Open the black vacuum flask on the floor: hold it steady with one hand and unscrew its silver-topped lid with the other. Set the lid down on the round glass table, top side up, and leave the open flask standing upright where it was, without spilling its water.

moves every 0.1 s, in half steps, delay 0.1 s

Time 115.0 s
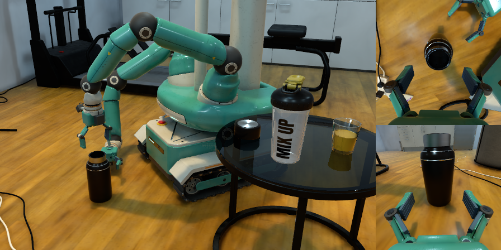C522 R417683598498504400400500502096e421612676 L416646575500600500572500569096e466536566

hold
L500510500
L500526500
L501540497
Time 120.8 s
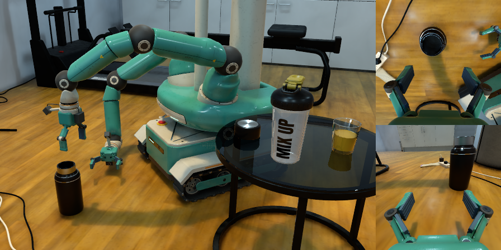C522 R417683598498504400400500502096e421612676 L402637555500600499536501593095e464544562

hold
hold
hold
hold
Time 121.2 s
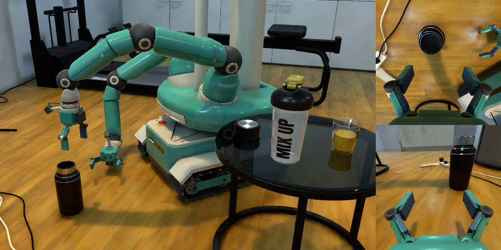C522 R417683598498504400400500502096e421612676 L402637556500600500536500593095e465543562

hold
hold
hold
hold
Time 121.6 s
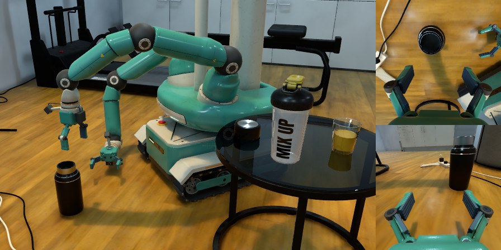C522 R417683598498504400400500502096e421612676 L402637556500600500536500593095e465544562

hold
hold
hold
hold
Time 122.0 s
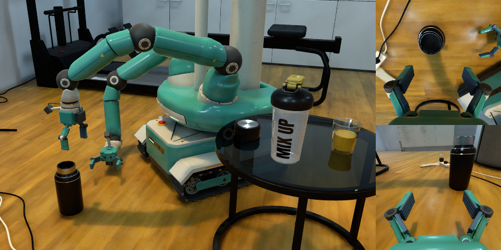C522 R417683598498504400400500502096e421612676 L402637556500600500536500593095e465544562

done
